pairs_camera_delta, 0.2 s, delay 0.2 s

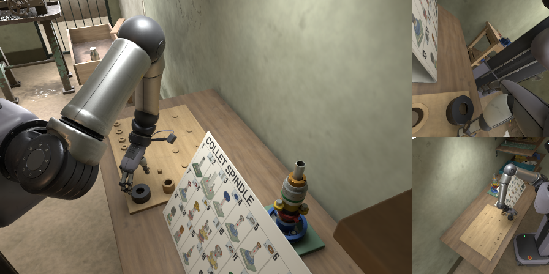R -203 131 877, 1 78 63, -49 55 -68, 75, tips 12 -5 105, 19 83 106, 6 83 106, -8 34 55. Base. Camera 730, -1 -78 -62

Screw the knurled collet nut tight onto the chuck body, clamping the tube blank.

position x=+1 y=+20 z=+12 grip=-1 thumb thumb_x=+0 thumb_y=+0 thumb_z=+0 index index_x=+0 index_y=+0 index_z=+0 middle middle_x=+0 middle_y=+0 middle_z=+0 | base forward=+0 left=+0 turn_left=+0.0
